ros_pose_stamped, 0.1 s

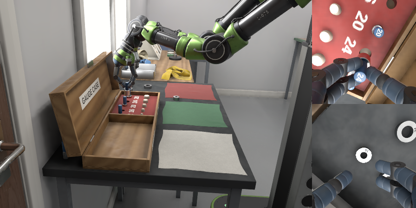R 714 -328 107, 0 1 -100, -82 58 1, 30, tips 0 -24 146, 12 23 147, -12 23 147. L 686 -32 104, -6 -2 -100, 94 35 -6, 2, tips 0 10 144, 12 -11 146, -12 -9 146. Base. Camera 497 1101 464, 5 -93 -36, -100 -6 3
right_pose: {position: {x: 0.7138, y: -0.3278, z: 0.1069}, orientation: {x: -0.460, y: 0.888, z: 0.003, w: 0.000}}
right_gripper: {position: 0.0300}
right_thumb: {thumb_x: 0.0000, thumb_y: -0.0241, thumb_z: 0.1458}
right_index: {index_x: 0.0115, index_y: 0.0233, index_z: 0.1470}
right_middle: {middle_x: -0.0115, middle_y: 0.0228, middle_z: 0.1467}
left_pose: {position: {x: 0.6863, y: -0.0315, z: 0.1038}, orientation: {x: -0.571, y: -0.820, z: 0.026, w: 0.020}}
left_gripper: {position: 0.0023}
left_thumb: {thumb_x: 0.0000, thumb_y: 0.0098, thumb_z: 0.1440}
left_index: {index_x: 0.0115, index_y: -0.0107, index_z: 0.1464}
left_middle: {middle_x: -0.0115, middle_y: -0.0086, middle_z: 0.1456}
base: {forward: 0.0000, left: 0.0000, turn_left: 0.000}

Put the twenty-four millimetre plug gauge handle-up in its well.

right_pose: {position: {x: 0.7137, y: -0.3276, z: 0.1071}, orientation: {x: -0.460, y: 0.888, z: 0.003, w: 0.000}}
right_gripper: {position: 0.0293}
right_thumb: {thumb_x: 0.0000, thumb_y: -0.0240, thumb_z: 0.1459}
right_index: {index_x: 0.0115, index_y: 0.0232, index_z: 0.1470}
right_middle: {middle_x: -0.0115, middle_y: 0.0227, middle_z: 0.1468}
left_pose: {position: {x: 0.6888, y: -0.0318, z: 0.0879}, orientation: {x: -0.571, y: -0.821, z: 0.025, w: 0.017}}
left_gripper: {position: 0.0000}
left_thumb: {thumb_x: 0.0000, thumb_y: -0.0015, thumb_z: 0.1392}
left_index: {index_x: 0.0115, index_y: 0.0009, index_z: 0.1417}
left_middle: {middle_x: -0.0115, middle_y: 0.0000, middle_z: 0.1420}
base: {forward: -0.0001, left: 0.0002, turn_left: 0.000}
